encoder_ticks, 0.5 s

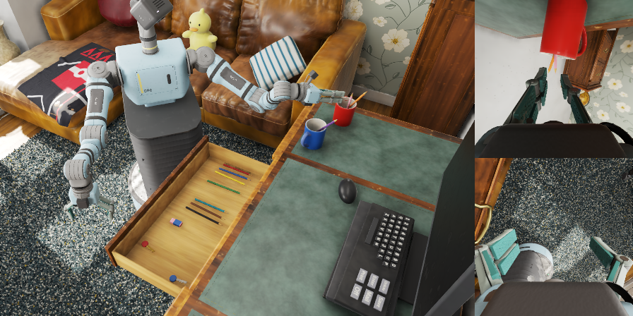R joints 69 11 45 0 -112 0, 552 -319 67, 3 -8 -100, -17 -98 7, 120. L joints 49 42 90 -37 -99 -127, 407 647 281, 5 97 -25, -98 0 -19, 25. Torso joints 76. Camera 1423 -44 1139, -67 19 -72, 28 96 0
2838,2170,2561,2046,769,2046,120,2602,2521,3076,1631,919,606,25,76

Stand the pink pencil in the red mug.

2838,2171,2560,2047,770,2046,120,2697,2376,3176,1448,837,428,25,76
